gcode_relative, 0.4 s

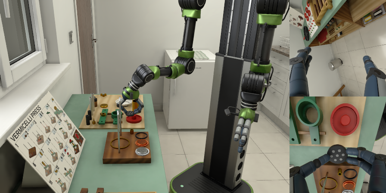R 517 -240 91, 1 -3 -100, -83 55 -3, 36, tips 0 -26 129, 12 27 131, -12 27 131. L 473 364 168, 67 24 -70, -66 -24 -71, 126, tips 0 75 145, 12 -74 147, -12 -74 147. Base. Camera 1292 731 683, -62 -69 -37, -74 67 1

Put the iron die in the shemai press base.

T1 G91 G1 X25.5 Y86.8 Z-9.1 A0.0 B0.1 C11.6 S21.4
